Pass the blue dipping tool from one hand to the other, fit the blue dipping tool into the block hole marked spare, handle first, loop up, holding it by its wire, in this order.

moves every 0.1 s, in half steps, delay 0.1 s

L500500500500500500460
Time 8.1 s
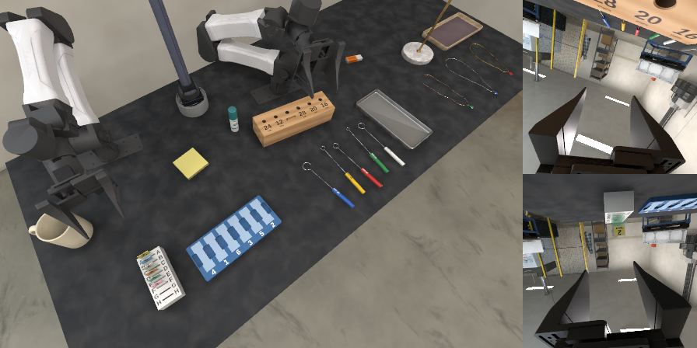C563 R416640286555526421582500557075 L545638373539520410590515542075

L502492499501500502500
L504486495505498507500
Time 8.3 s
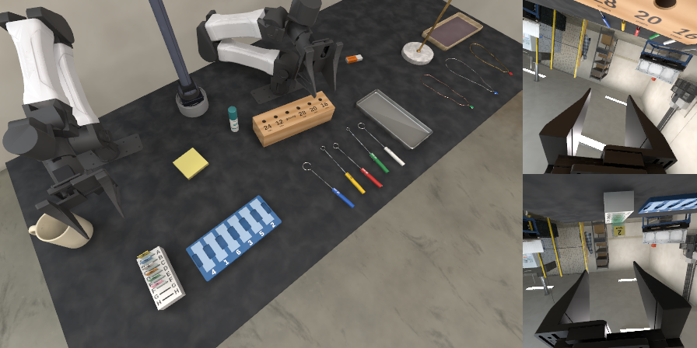C563 R416640286555526421582500557075 L545638373539520410590515542049

L512470486510496515500
L500500500500500500500
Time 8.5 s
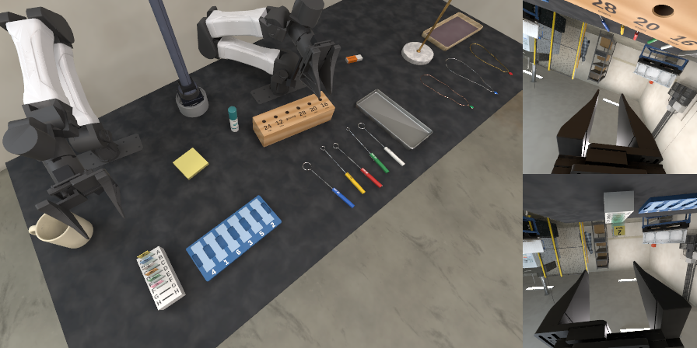C563 R416640286555526421582500557075 L546639373539523411588518544035

L496500498500502500500
L496500498500502500500
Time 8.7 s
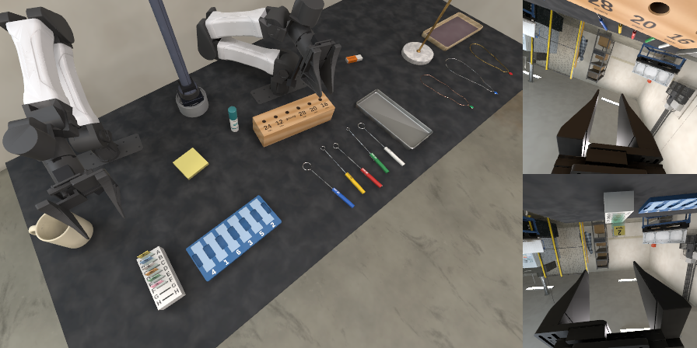C563 R416640286555526421582500557075 L546639373540523411588518544035

hold
hold
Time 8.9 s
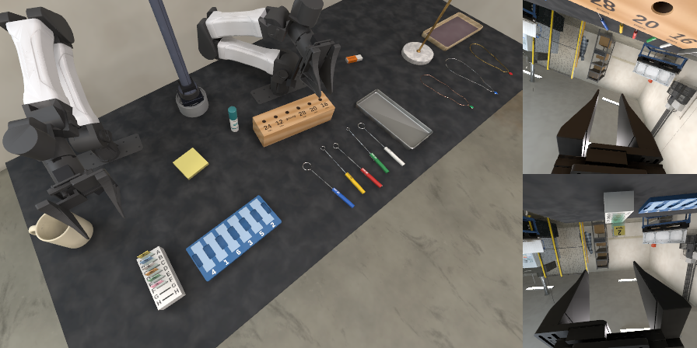C563 R416640286555526421582500557075 L546639373540522411588518544035

L502498496
L505494489
L509484479
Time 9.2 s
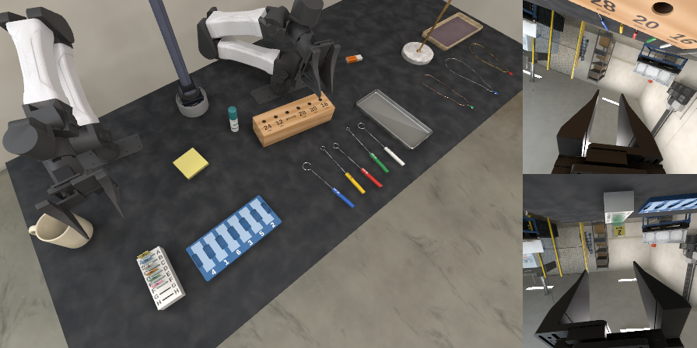C563 R416640286555526421582500557075 L546639373539523411588518543035

L515476470
L522466462502498503500
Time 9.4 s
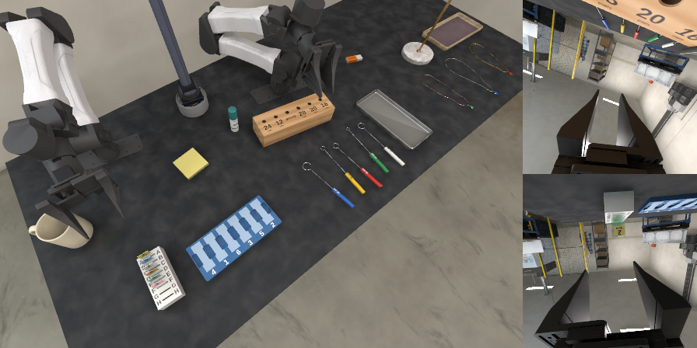C563 R416640286555526421582500557075 L547638371539523411589518543035

L526460454506496508500
L532462445515492514500
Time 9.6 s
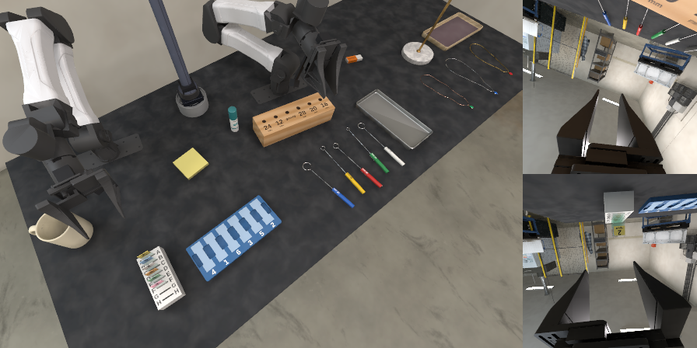C563 R416640286555526421582500557075 L548635368538524411589518543035

L537470439521490519500
L545484426528490522500
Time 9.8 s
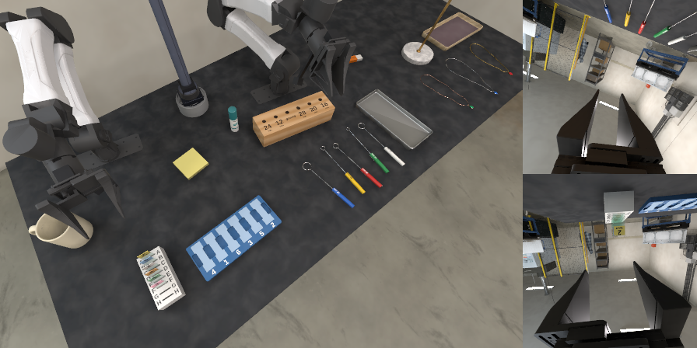C563 R416640286555526421582500557075 L551631362538532413586521546035

L547502415532490521500
L543524405537488518500
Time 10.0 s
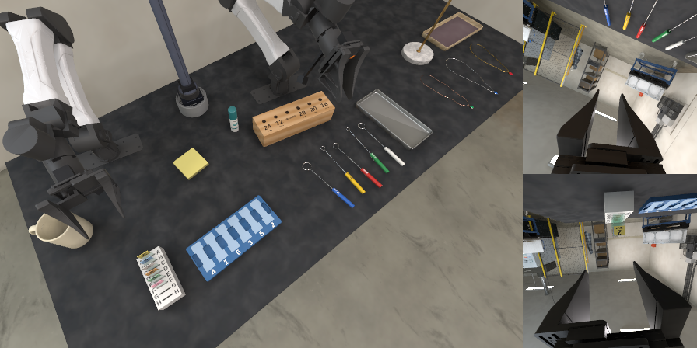C563 R416640286555526421582500557075 L554629357538540416584522549035

L538538402538488515500
L531550402535490512500
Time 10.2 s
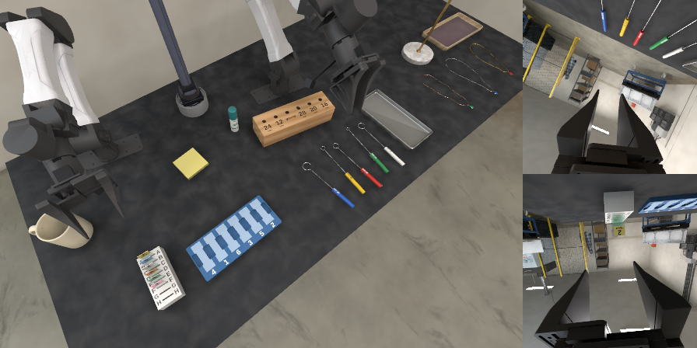C563 R416640286555526421582500557075 L559631349537552423581522554035

L524560402535492507500
L516572405533494506500
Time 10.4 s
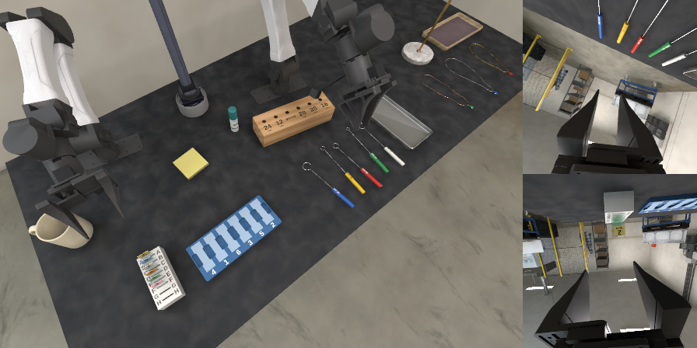C563 R416640286555526421582500557075 L562635339537562431579519559035

L509576413531494502500
L502582420529494499500
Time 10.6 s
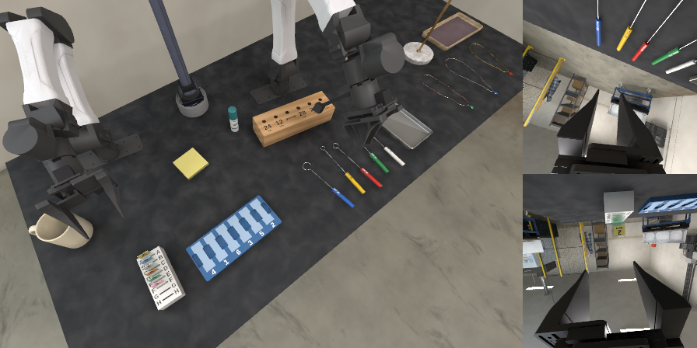C563 R416640286555526421582500557075 L564641330536570439577514562035

L498582428527496496500
L496574446522496497500
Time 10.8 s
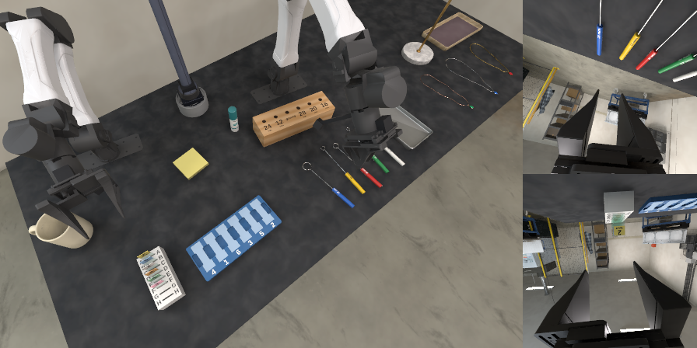C563 R416640286555526421582500557075 L564648323537576446576509564035

L496560463515498497500
L497538478
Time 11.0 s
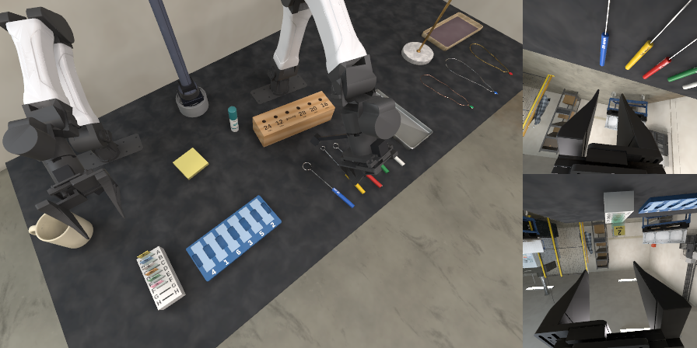C563 R416640286555526421582500557075 L564656318538580453575502566035

L501518487
hold
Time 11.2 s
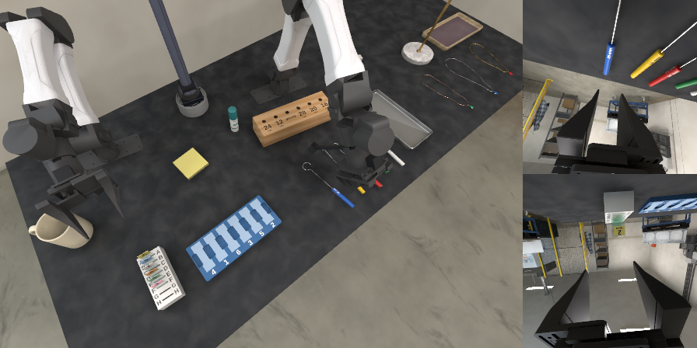C563 R416640286555526421582500557075 L563660316538582456576500565035

hold
L502502499
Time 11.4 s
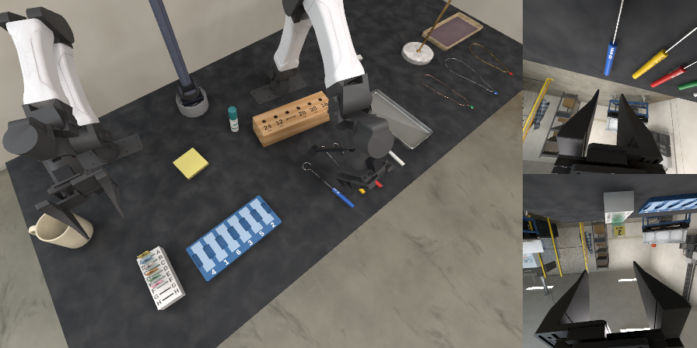C563 R416640286555526421582500557075 L563661315538581456576500565035

hold
L499504498500498500500
L496516498503498500500
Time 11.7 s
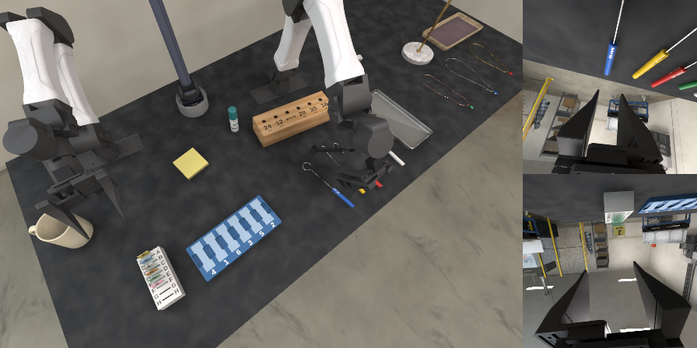C563 R416640286555526421582500557075 L563661315538581456576500565035

L492528496506498501500
L485544493508498501500
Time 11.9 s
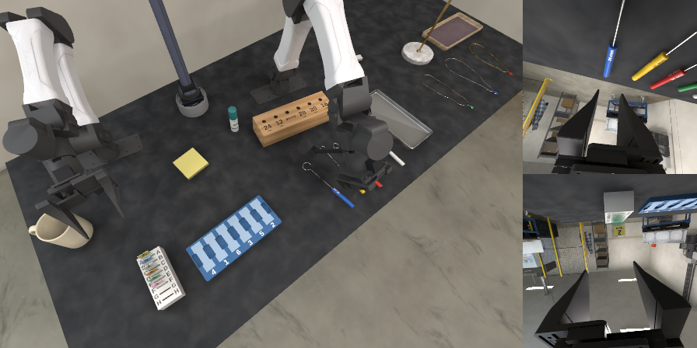C563 R416640286555526421582500557075 L563663315538582457575499566035

L483554493508498501500
L489552495
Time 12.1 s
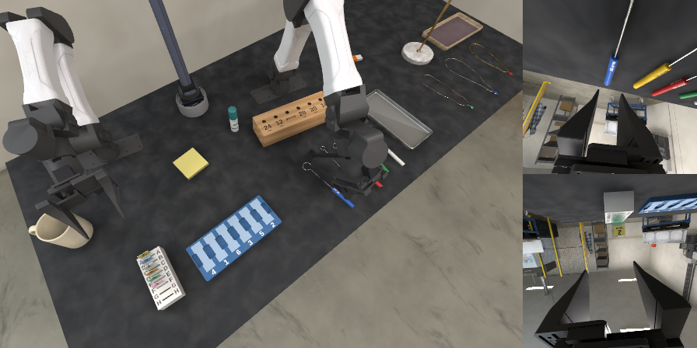C563 R416640286555526421582500557075 L561668314538584460575498566035

L495540496
L498524497
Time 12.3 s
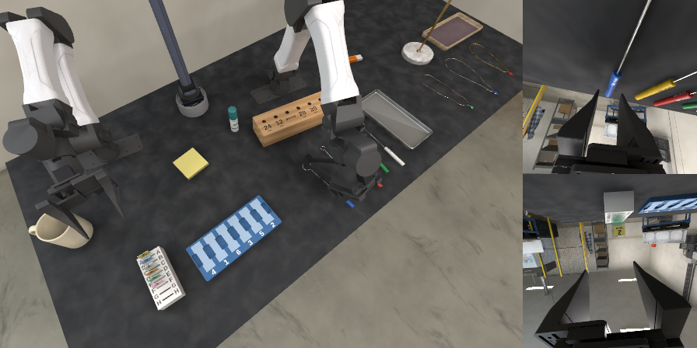C563 R416640286555526421582500557075 L560672314538584461575497566035

L500512497
hold
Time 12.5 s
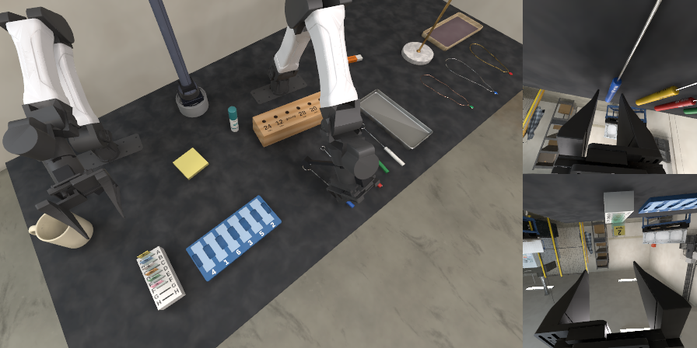C563 R416640286555526421582500557075 L560674314538584461575497566035

L500502500
L500502500500500500465
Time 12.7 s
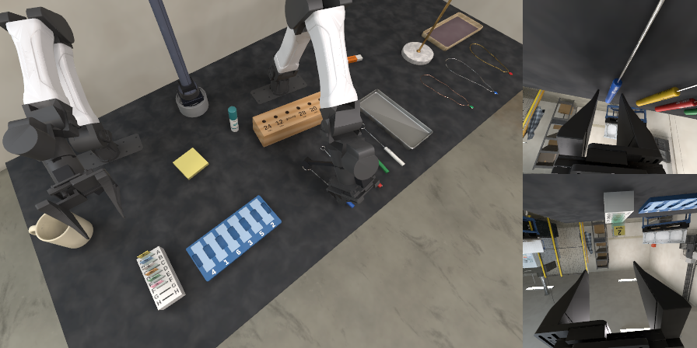C563 R416640286555526421582500557075 L560674314538584461575497566035

L500502500
hold
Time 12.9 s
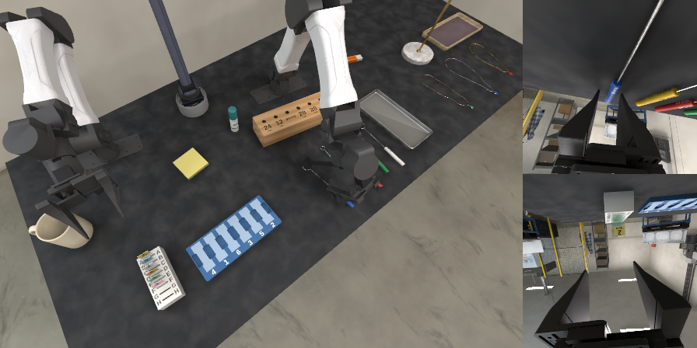C563 R416640286555526421582500557075 L560674314538584461575497566022

hold
hold
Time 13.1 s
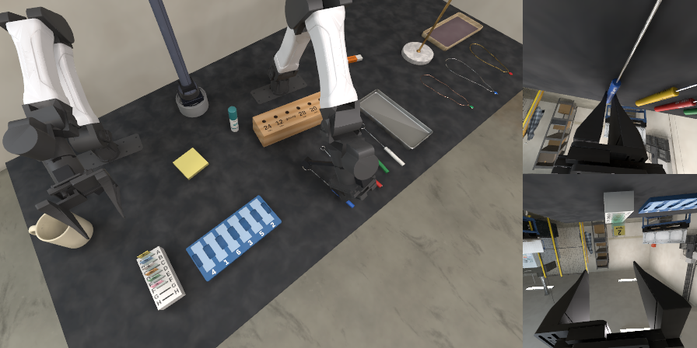C563 R416640286555526421582500557075 L560674314538584461575497566009

hold
L499490498
L496476498
L490456500501500504500
